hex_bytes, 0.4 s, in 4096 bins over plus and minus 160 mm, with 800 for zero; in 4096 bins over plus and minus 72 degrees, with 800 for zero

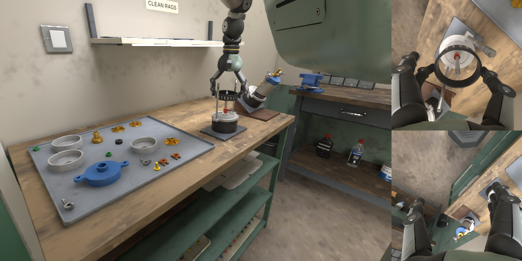R 393 -19 608, 0 100 0, -100 0 -2, 126, tips 0 -75 145, 23 74 147, 0 74 147, -23 74 147. L 129 175 774, -1 100 -1, -96 -1 27, 83, tips 0 54 145, 23 -77 145, 0 -48 146, -23 -77 145. Base. Camera 343, 1 40 92, 100 -2 0

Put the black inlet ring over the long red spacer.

7FF7F88028008008000008008008008008008008008008008008008007FE7F4ABF80080080074B800800800800800800800800800800800800800800800
